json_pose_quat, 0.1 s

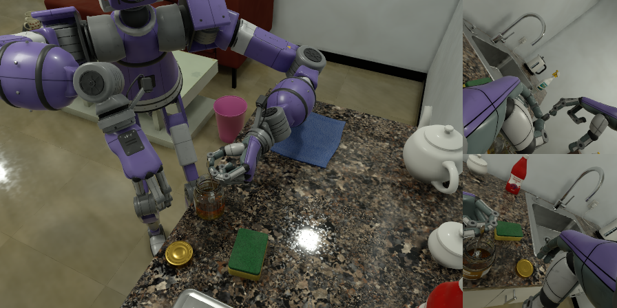R 553 -65 143, 0 0 -100, 97 26 0, 73, tips 15 3 125, 24 91 126, 6 90 125, -10 40 66. L 535 49 136, -4 -100 -1, -100 4 0, 0, tips 18 -37 106, 20 -54 108, 7 -44 67, -10 -42 59. Camera 1032 -70 694, -66 23 -71, 34 94 -1
{"right": {"position": [0.553, -0.065, 0.143], "rotation": [0.000, 0.610, 0.793, 0.002], "gripper": 0.073, "thumb": [0.015, 0.003, 0.125], "index": [0.024, 0.091, 0.126], "middle": [0.006, 0.090, 0.125], "ring": [-0.010, 0.040, 0.066]}, "left": {"position": [0.535, 0.049, 0.136], "rotation": [0.507, 0.492, -0.513, 0.488], "gripper": 0.000, "thumb": [0.018, -0.037, 0.106], "index": [0.020, -0.054, 0.108], "middle": [0.007, -0.044, 0.067], "ring": [-0.010, -0.042, 0.059]}}

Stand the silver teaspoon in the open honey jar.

{"right": {"position": [0.553, -0.066, 0.143], "middle": [0.006, 0.091, 0.125]}, "left": {"position": [0.536, 0.051, 0.123], "rotation": [0.508, 0.491, -0.511, 0.490], "thumb": [0.018, -0.042, 0.104], "index": [0.020, -0.051, 0.106], "ring": [-0.010, -0.042, 0.058]}}
